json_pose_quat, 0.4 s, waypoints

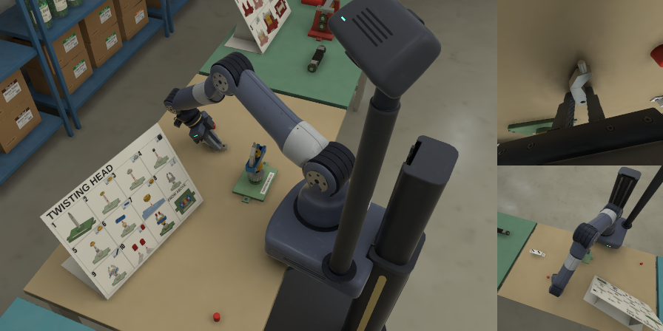R 527 -142 19, -52 -23 -82, 42 -91 -1, 21. Base. Camera -175 802 1152, 35 -59 -73, -85 -52 0
{"arm": {"position": [0.527, -0.142, 0.019], "rotation": [0.059, 0.932, 0.208, -0.291], "gripper": 0.021}, "base": [0.000, 0.000, 0.000]}

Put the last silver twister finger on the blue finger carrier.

{"arm": {"position": [0.504, -0.138, 0.067], "rotation": [-0.013, 0.868, 0.389, -0.307], "gripper": 0.001}}
